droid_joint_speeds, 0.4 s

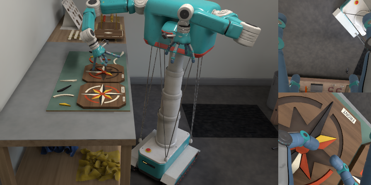R joints 53 72 -70 101 114 -72 -5, 364 -297 87, -31 43 -85, 82 57 -1, 26, tips 0 -19 111, 93 0 111, 0 20 111, -95 0 110. L joints 79 58 -54 113 -81 103 -18, 405 207 293, 0 0 -100, 0 -100 0, 126, tips 0 73 123, 73 0 123, 0 -73 123, -73 0 123. Torso joints 540. Base. Camera 1548 732 793, -73 -47 -50, -57 82 5

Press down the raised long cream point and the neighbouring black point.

[-0.12, -0.08, 0.11, -0.26, 0.43, -0.19, -0.33, 0.80, 0.000, 0.000, 0.000, 0.000, 0.000, 0.000, 0.000, 0.000, 0.000, 0.000, 0.000, 0.000, 0.00, 0.00, 0.00, 0.00, 0.00, 0.00, 0.00, 0.00, 0.000, 0.000, 0.000, 0.000, 0.000, 0.000, 0.000, 0.000, 0.000, 0.000, 0.000, 0.000, 0.000, 0.000, 0.000, 0.000]
